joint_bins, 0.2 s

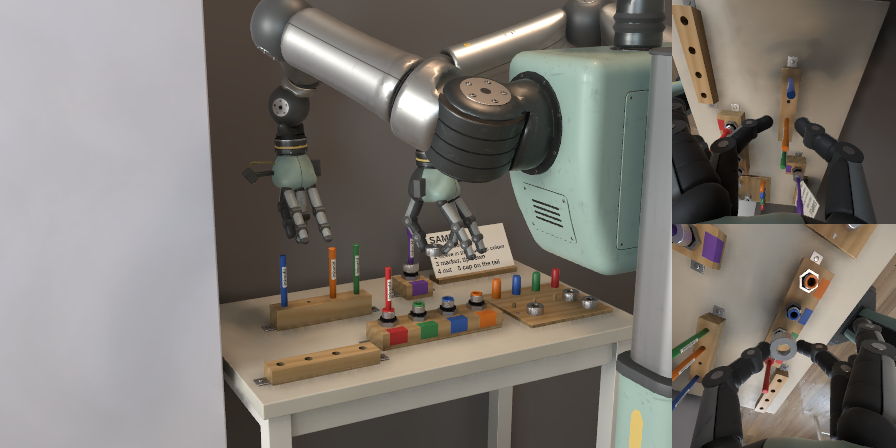R joints 109 0 -112 89 -70 21 -31, 494 48 163, -3 -3 -100, -86 -51 3, 26, tips 0 -24 145, 23 82 143, 0 20 146, -23 85 142. L joints 115 26 -132 76 -69 31 -44, 623 268 183, -5 0 -100, 100 0 -5, 25, tips 0 22 145, 23 -103 129, 0 -20 147, -23 -99 132. Torso joints 698. Base. Camera -890 857 647, 88 -39 -27, -41 -91 -2

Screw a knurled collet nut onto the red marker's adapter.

135 108 133 111 126 140 142 23 128 128 128 128 125 129 128 128 128 128 125 130 127 126 126 122 128 131 124 50 128 128 128 128 128 128 128 128 128 128 128 128 127 128 128 128
